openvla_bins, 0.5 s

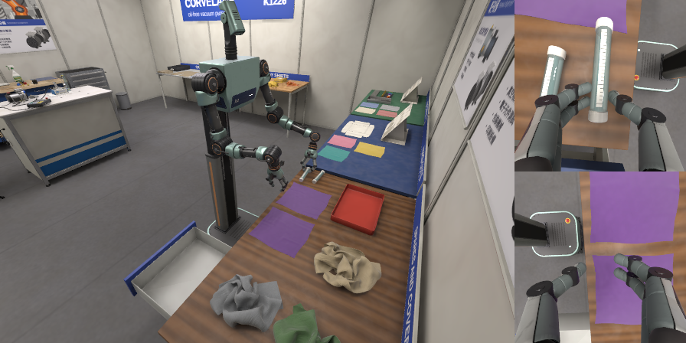R 110 81 1252, 16 69 71, 84 28 -46, 39, tips 0 -29 146, 12 28 147, -12 28 147. L 349 -10 1606, -19 96 19, -87 -26 42, 23, tips 0 19 145, 12 -20 147, -12 -21 146. Base. Camera 1716, -2 -84 -55

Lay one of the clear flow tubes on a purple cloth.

128 128 128 128 128 128 81 128 128 128 128 128 128 128 128 128 114 153 83 129 130 130 15 128 124 126 128 131 126 128 131 126 128 128 128
